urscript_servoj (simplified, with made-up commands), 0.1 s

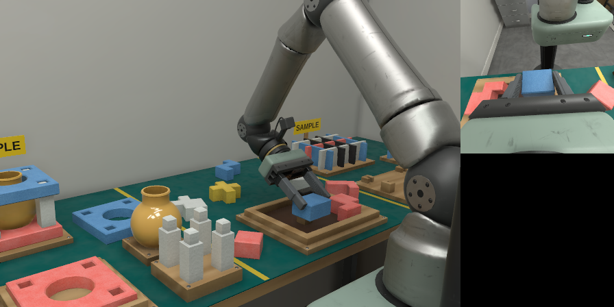R joints 12 42 3 103 -10 92 -5, 361 -94 85, -85 0 -53, 0 100 0, 63. Torso joints 471. Base. Camera -258 638 440, 75 -61 -27, -63 -78 2
servoj([0.2159, 0.7349, 0.0450, 1.8017, -0.1733, 1.6134, -0.0804])
rq_move(109)
set_torso([0.471])
set_base([0.000, 0.000, 0.0000])

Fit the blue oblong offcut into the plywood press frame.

servoj([0.2175, 0.7594, 0.0427, 1.7985, -0.1688, 1.5925, -0.0748])
rq_move(111)
